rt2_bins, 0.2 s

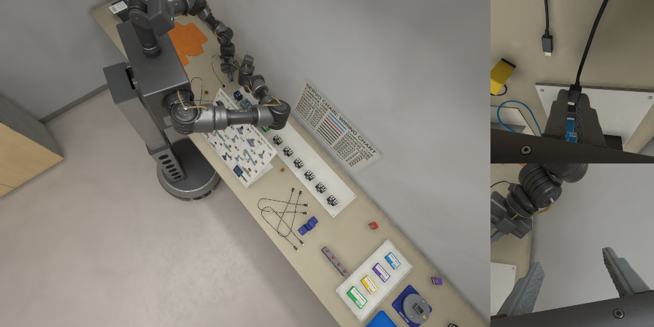R 510 106 1146, 41 79 -46, 45 27 85, 72. L 475 216 855, -4 -42 -90, 100 -1 -4, 12. Base. Camera 32 -768 2284, 19 27 -94, 91 -41 6

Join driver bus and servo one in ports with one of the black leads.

0 128 131 127 128 128 128 87 128 128 150 116 139 151 255 128 128 128
